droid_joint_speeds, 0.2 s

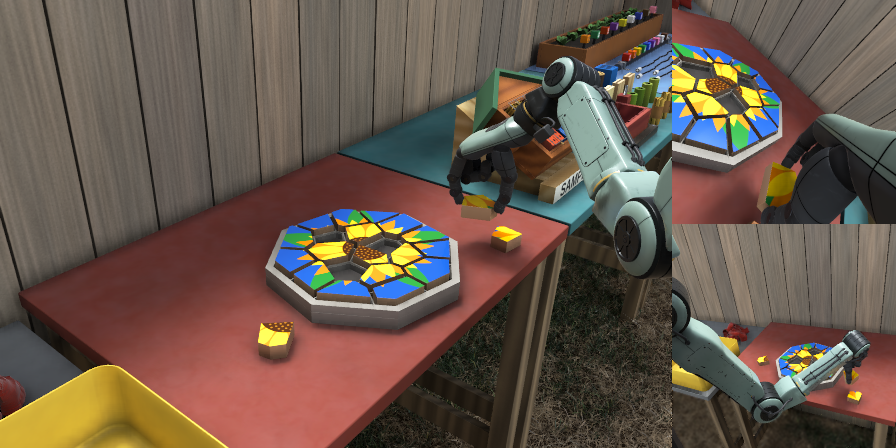R joints 47 19 95 30 -91 -49, 538 -329 95, 0 -1 -100, 99 15 0, 36, tips 20 17 149, 20 92 150, 8 54 76, -14 52 67. Torso joints 727. Base. Camera 96 667 606, 54 -70 -47, -79 -61 0

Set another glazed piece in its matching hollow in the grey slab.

[-0.61, -0.41, 0.63, -0.63, 0.34, 1.23, 0.82, 0.000, 0.000, 0.000, 0.000, 0.000, 0.000, 0.000, 0.000, 0.000, 0.000, 0.000, 0.000, 0.000, 0.000, 0.000, 0.00]
